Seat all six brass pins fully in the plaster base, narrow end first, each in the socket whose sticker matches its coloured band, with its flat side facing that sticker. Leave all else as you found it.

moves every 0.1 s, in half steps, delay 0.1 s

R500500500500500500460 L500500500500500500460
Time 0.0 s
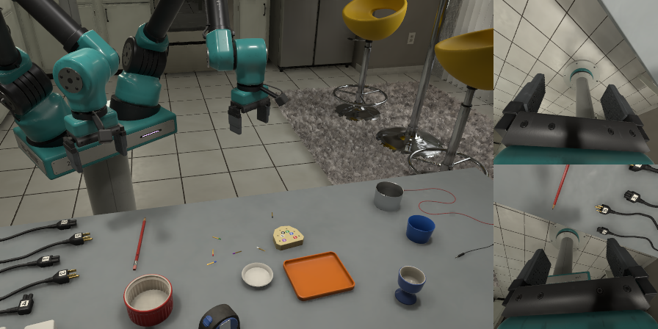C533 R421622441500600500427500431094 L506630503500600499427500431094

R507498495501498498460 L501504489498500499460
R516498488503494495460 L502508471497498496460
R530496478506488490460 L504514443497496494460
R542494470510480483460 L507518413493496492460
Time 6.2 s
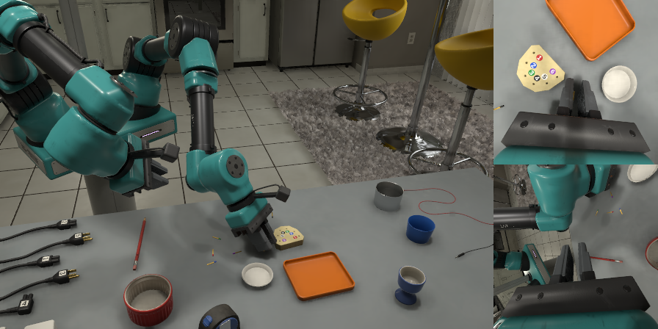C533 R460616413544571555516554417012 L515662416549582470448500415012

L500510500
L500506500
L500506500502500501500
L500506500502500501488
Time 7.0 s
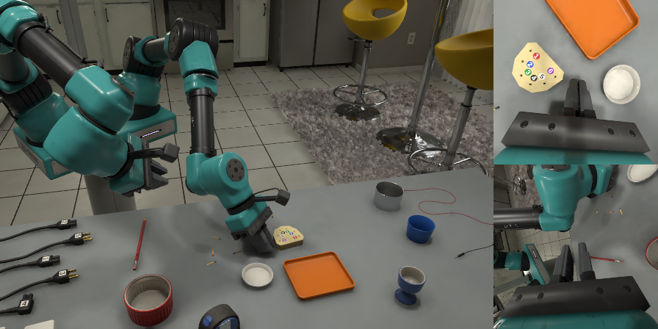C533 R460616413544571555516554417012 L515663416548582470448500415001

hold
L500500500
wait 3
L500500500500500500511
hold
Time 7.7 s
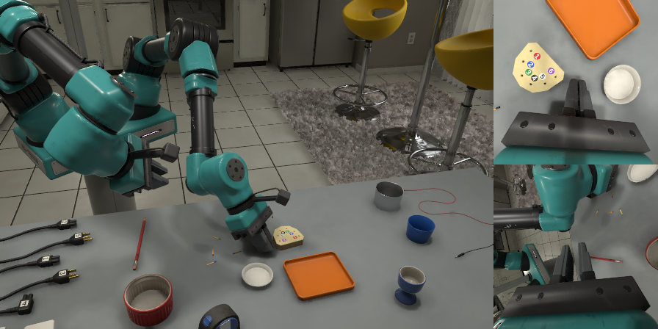C533 R460616413544571555516554417012 L515663416548582471448500415001

hold
hold
hold
L500496500
L502490501
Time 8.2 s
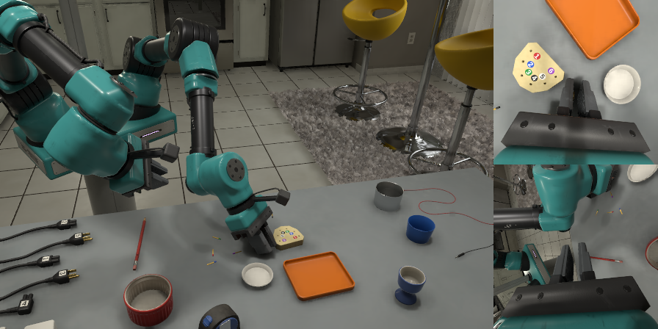C533 R460616413544571555516554417012 L515663416548582471448500415012

L502488501
L500490500
hold
L500496500
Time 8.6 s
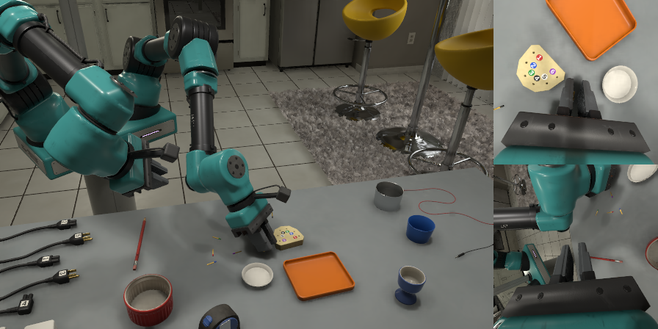C533 R460616413544571555516554417012 L515661416548582471448500415012

L500498500
hold
hold
hold
L500506500499498497500
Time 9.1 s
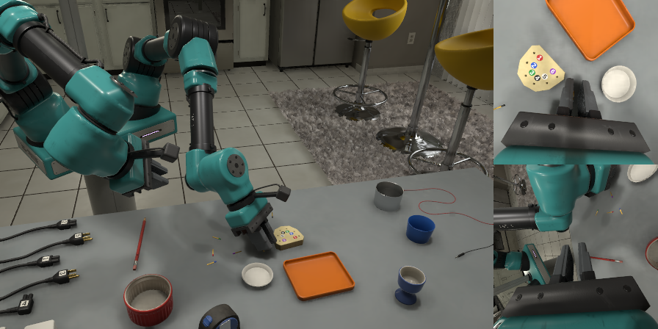C533 R460616413544571555516554417012 L515661416548582471448500415012

L500512500497498496500
L500514500
L502510501
L502508501
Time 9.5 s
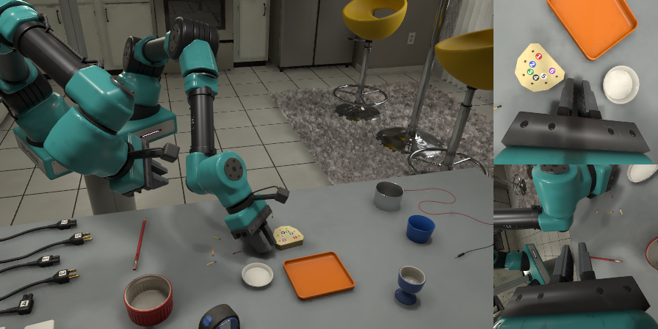C533 R460616413544571555516554417012 L515663416550581470449500414012

L500506500
hold
L500508500500498500488
hold
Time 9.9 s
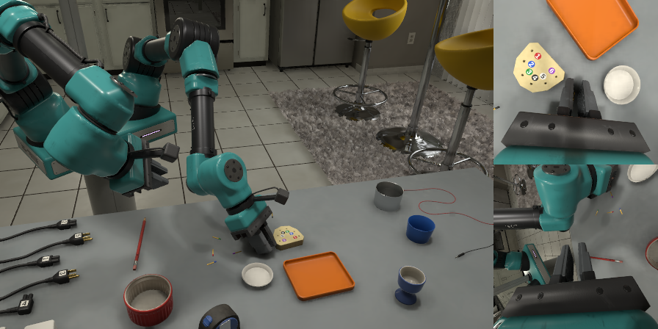C533 R460616413544571555516554417012 L515663416550581470449500414012

hold
hold
hold
hold
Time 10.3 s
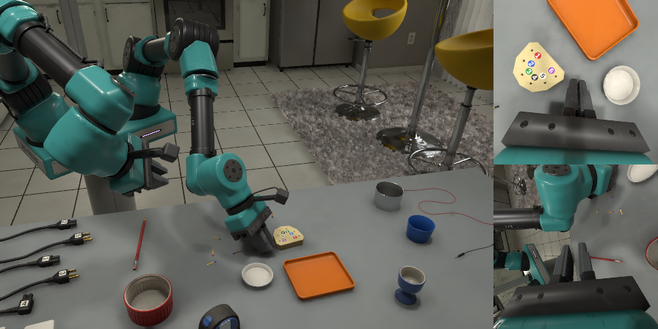C533 R460616413544571555516554417012 L515663416550581470449500414001

L502496501
L501486503502500501500
L497474501503500504500
L491470500501496510500
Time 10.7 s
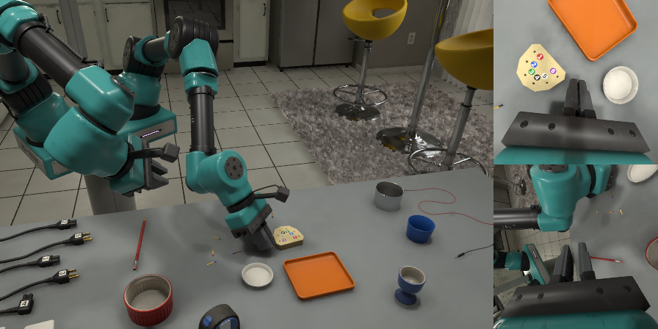C533 R460616413544571555516554417012 L515661417550582471449500414001

L486472504502490522500
L483476506503484531500
L478480506505480540500
L474482506507480545500
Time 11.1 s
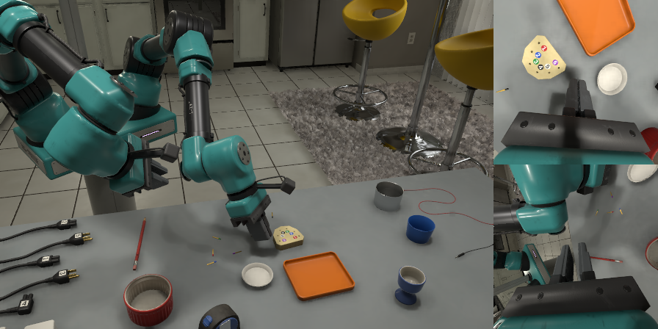C533 R460616413544571555516554417012 L512655417536590476458493409001

L467484507506478551500
L461484508506474556500
R505502503497500496500 L457486511507472561500
R518506508493500492500 L453486511508470564500
